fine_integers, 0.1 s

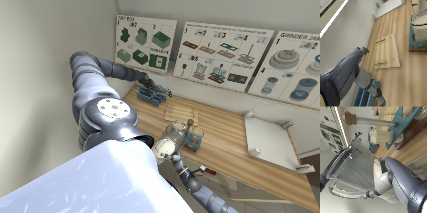R 235 221 180, -44 81 39, 65 59 -48, 96, tips 13 -9 123, 20 111 121, 3 106 125, -13 105 122, -29 105 102. L 419 532 186, 0 0 -100, -92 40 0, 96, tips 15 36 106, 21 -130 107, 4 -131 108, -13 -131 105, -31 -124 85. Base. Head 55 50. Camera 95 64 776, 37 53 -76, 82 -57 0
23492,22138,17995,-8590,-8163,-4577,9600,1313,-903,12338,2022,11097,12103,258,10614,12503,-1344,10525,12198,-2880,10526,10171,41882,53161,18563,17196,-26283,15,9600,1484,3623,10580,2075,-13015,10688,364,-13080,10800,-1250,-13065,10453,-3069,-12410,8460,0,0,0,9632,8707

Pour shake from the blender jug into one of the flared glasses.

24458,18586,18390,-7856,-8717,-3522,8706,1605,3812,12443,2006,8465,12706,372,8758,12520,-1237,9887,12347,-2818,10294,10302,41859,53166,18575,17198,-26285,11,9600,1560,3607,10596,2070,-13012,10692,368,-13100,10823,-1244,-13091,10399,-3097,-12501,8331,-4,2,5,9602,8698
